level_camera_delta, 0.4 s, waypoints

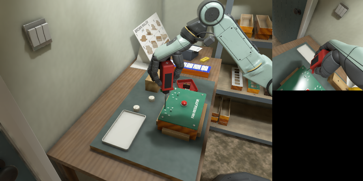R 88 388 574, -1 100 -7, -99 0 12, 33, tips 8 28 147, 32 77 149, 11 83 149, -14 52 68. Base. Camera 649, -3 60 80, 100 6 0

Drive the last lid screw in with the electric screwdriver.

R542506577500534499485t512554476i496475490m496474489r500499500 B500500500
